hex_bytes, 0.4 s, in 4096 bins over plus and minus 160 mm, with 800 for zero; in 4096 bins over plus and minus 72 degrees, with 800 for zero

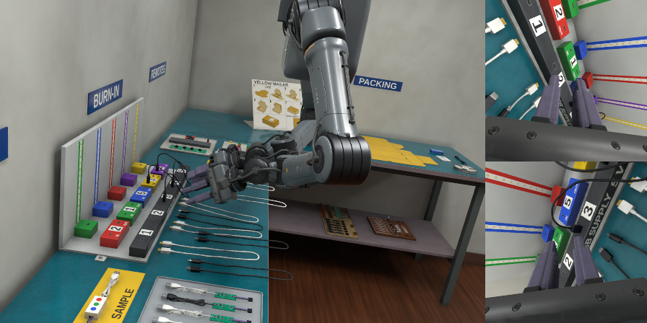R -79 489 1324, -86 50 6, 47 76 45, 23. L -74 481 1168, -83 52 17, -39 -78 48, 21. Base. Camera 605, 4 30 95, 99 -14 0

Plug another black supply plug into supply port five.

513AAC74D8038062E7C007BB4A37737E2817CF0C7A800800800
